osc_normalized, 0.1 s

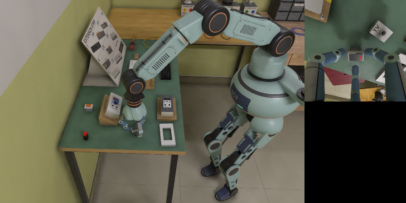R 608 38 831, -1 0 -100, -90 43 1, 48, tips 0 -33 146, 28 16 146, -27 16 147. Base. Camera 797 735 1628, -26 -70 -66, -94 34 2

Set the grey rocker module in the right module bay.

[0.000, 0.000, 0.000, 0.000, 0.000, 0.000, 0.34, 0.000, 0.000, 0.000, 0.000, 0.000, 0.000, 0.011, -0.007, 0.005, 0.000, 0.000, 0.000]
